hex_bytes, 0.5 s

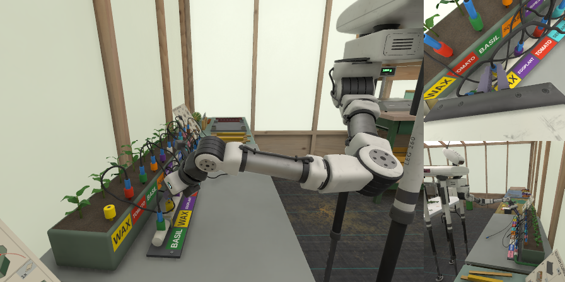R -131 316 541, -55 70 45, 63 0 77, 12. Base. Camera 413, -1 28 96, 100 2 0

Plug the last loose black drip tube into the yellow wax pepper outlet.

784808879800800800FF8800800800
